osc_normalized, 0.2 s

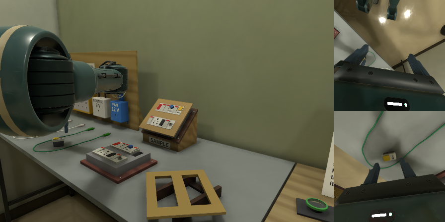R 503 -12 848, 0 1 -100, 31 -95 -1, 56. L 296 148 1028, 0 0 -100, 0 100 0, 110. Base. Camera -327 -431 1116, 97 -1 -22, -1 -100 0

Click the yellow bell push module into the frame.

[0.007, 0.000, -0.006, 0.000, 0.000, -0.007, -0.02, 0.000, 0.000, 0.000, 0.000, 0.000, 0.000, -1.00, 0.000, 0.000, 0.000]
